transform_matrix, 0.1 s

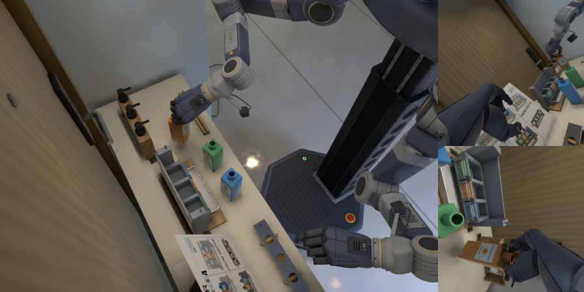R 529 -241 201, 28 -60 -75, 92 39 3, 8, tips 15 31 124, 15 64 125, 7 45 63, -10 42 56, -22 42 51. L 438 264 255, 44 -37 -82, -63 53 -57, 26, tips 15 -19 124, 15 -75 125, 6 -43 74, -10 -41 66, -21 -39 60. Base. Camera 707 345 1058, -23 -44 -87, -87 49 -1
right matrix: -0.269 0.922 0.279 0.529 0.700 0.386 -0.600 -0.241 -0.661 0.034 -0.749 0.201; gripper: 0.008; thumb: 0.015 0.031 0.124; index: 0.015 0.064 0.125; middle: 0.007 0.045 0.063; ring: -0.010 0.042 0.056; little: -0.022 0.042 0.051
left matrix: -0.642 -0.627 0.440 0.438 -0.766 0.526 -0.369 0.264 -0.001 -0.574 -0.819 0.255; gripper: 0.026; thumb: 0.015 -0.019 0.124; index: 0.015 -0.075 0.125; middle: 0.006 -0.043 0.074; ring: -0.010 -0.041 0.066; little: -0.021 -0.039 0.060
base: 0.000 0.000 0.000

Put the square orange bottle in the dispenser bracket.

right matrix: -0.399 0.815 0.420 0.529 0.629 0.576 -0.522 -0.204 -0.668 0.056 -0.742 0.221; gripper: 0.000; thumb: 0.017 0.049 0.119; index: 0.018 0.048 0.120; little: -0.021 0.042 0.051
left matrix: -0.642 -0.628 0.440 0.438 -0.766 0.526 -0.368 0.264 -0.001 -0.574 -0.819 0.254; thumb: 0.015 -0.018 0.124; index: 0.014 -0.076 0.125; middle: 0.006 -0.043 0.075
